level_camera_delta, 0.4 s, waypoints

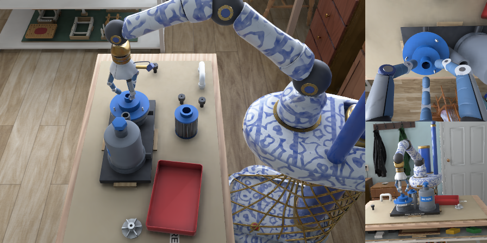R -195 889 842, -1 100 0, -51 -1 -86, 42, tips 0 -29 147, 25 15 147, -25 15 147. Base. Camera 1874, 0 78 62, 100 0 0

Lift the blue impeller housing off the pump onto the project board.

R499528500500500500501t500500500i500500500m500500500 B500500500
